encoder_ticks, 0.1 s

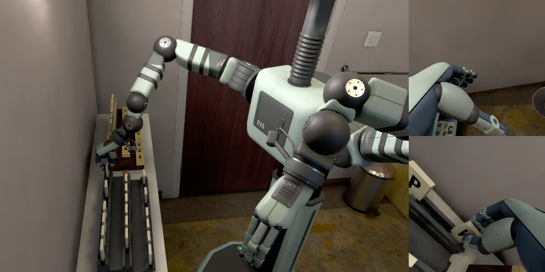R joints 111 48 35 100 35 27 -25, 538 -343 100, -1 0 -100, 94 -34 0, 6, tips 13 28 104, 20 48 105, 6 47 106, -8 34 55. L joints 164 54 46 111 80 -9 -27, 461 342 433, 0 0 -100, -96 -29 0, 81, tips 13 10 103, 18 -89 104, 3 -89 105, -11 -90 102. Torso joints 802. Base. Camera 767 573 862, -48 -68 -55, -85 52 10
3310,2597,2447,3188,2445,2354,1766,6,13,28,104,20,48,105,6,47,106,-8,34,55,3913,2666,2573,3311,2953,1944,1739,81,13,10,103,18,-89,104,3,-89,105,-11,-90,102,802,0,0,2048

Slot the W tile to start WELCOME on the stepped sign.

3334,2614,2465,3204,2481,2347,1764,4,13,27,104,20,43,105,6,46,105,-8,34,55,3913,2667,2573,3312,2953,1944,1739,81,13,10,103,18,-89,104,3,-89,105,-11,-90,102,802,0,0,2048
